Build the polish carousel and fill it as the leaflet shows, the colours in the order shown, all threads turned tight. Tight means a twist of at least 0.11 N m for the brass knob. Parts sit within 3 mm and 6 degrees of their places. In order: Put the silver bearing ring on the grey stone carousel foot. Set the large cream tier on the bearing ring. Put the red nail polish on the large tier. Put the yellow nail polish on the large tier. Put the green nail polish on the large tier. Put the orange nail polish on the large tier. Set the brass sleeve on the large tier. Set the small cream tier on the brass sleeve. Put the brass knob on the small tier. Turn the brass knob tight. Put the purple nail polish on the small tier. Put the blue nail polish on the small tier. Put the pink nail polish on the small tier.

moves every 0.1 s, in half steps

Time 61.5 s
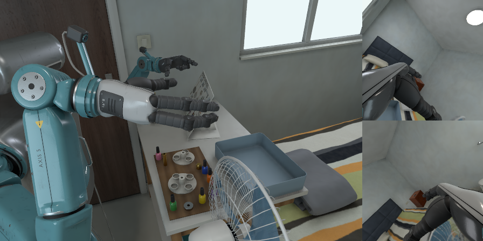C530 R502543340585518550550506414096t515488623i521606624m504606625e448600307 L498577477528508404406521474072t515512623i516395624m506456577e413633530

L500504498t500499500i500501500
L500506496t500494501i500507501m500500499
Lt500489501i500512501
L500502500t500485501i500515501
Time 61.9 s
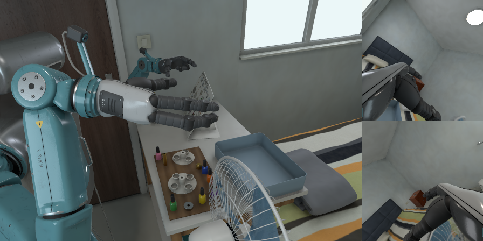C530 R502543340584518550550506414096t515488623i521606624m504606625e448600307 L498578476529508404406521474062t515506624i516403625m506457574e413634530

Lt500487500i500514500
Lt500488500i500513500
Lt500494500i500505500
Lt500494500i500504500
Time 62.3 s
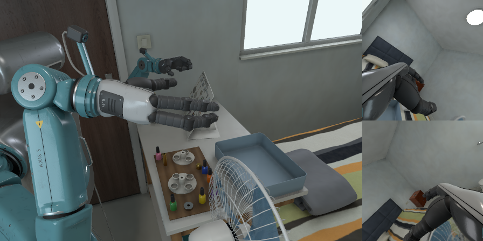C530 R502543340585518550550506414096t515488623i521606624m504606625e448600307 L498578476528508404406521474039t515491624i516418625m506457574e413634530

L504510496504500500500t500495500
L518542488512500502500e506514486
L536588473526498506500t500496500i500505500e515530470
L551640453544500509500t500501500i500501500e523544452
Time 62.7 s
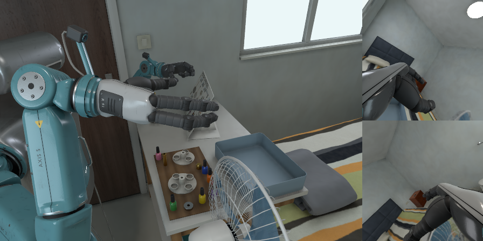C530 R501543340585518550550506414096t515488623i521606624m504606625e448600307 L501588474529517406406522475032t515486624i516421625m506457574e414637527

L553684431560508509500t499500500e527554434
L540716407572518511500t499500500e527560418
L518730386580528511500t500499500e526560404
L492726376584540509500e524554396
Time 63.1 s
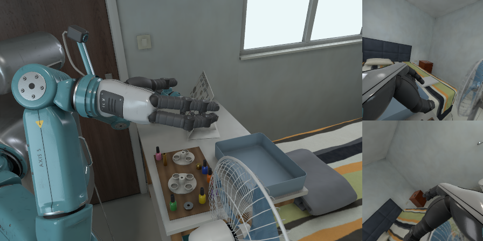C530 R502543340585518550550506414096t515488623i521606624m504606625e448600307 L509626459518556419403522493032t515486624i516421625m506457574e420649510

L466704375582550507500e518546394
L450670383574554505500e514536400
L446630401562552503500e509526412
L453590425548544501500e505516430
